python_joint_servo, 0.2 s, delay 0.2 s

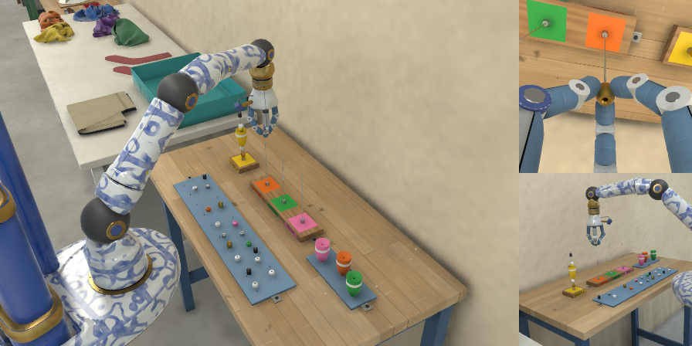R joints 4 41 15 58 -10 82 -44, 630 40 226, 0 0 -100, 60 80 0, 10, tips 0 -13 146, 11 7 146, -11 6 146. Torso joints 514. Base. Camera -287 -910 979, 56 60 -57, 71 -71 -5
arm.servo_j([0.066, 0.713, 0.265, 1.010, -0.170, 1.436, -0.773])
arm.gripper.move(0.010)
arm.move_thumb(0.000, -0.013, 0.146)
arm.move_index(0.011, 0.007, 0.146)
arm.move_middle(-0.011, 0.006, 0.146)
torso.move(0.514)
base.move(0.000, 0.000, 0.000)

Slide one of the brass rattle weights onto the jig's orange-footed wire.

arm.servo_j([0.072, 0.719, 0.263, 1.088, -0.171, 1.352, -0.767])
arm.gripper.move(0.000)
arm.move_thumb(0.000, -0.004, 0.141)
arm.move_index(-0.001, 0.000, 0.138)
arm.move_middle(0.001, 0.000, 0.139)
